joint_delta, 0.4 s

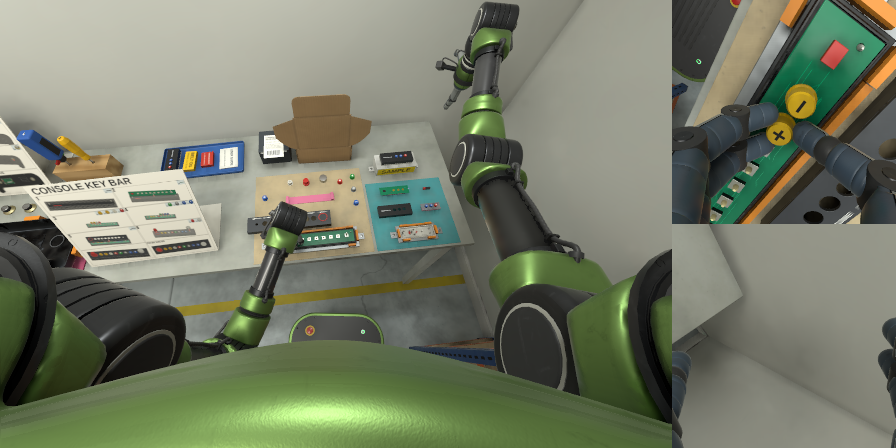R joints 10 60 49 0 -104 0, 859 -357 307, 70 -12 -71, 70 -12 71, 126, tips 0 -75 146, 12 74 147, -12 74 147. L joints -18 -11 116 -27 -83 -129, 416 152 39, -7 -6 -100, 81 57 -9, 10, tips 0 14 144, 12 -13 146, -12 -14 146. Torso joints 654. Camera 96 1 834, 43 1 -90, 2 -100 0

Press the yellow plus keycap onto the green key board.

R500499502500499500500t500500500i500500500m500500500 L499503515500484493510t500504500i500493500m500495500
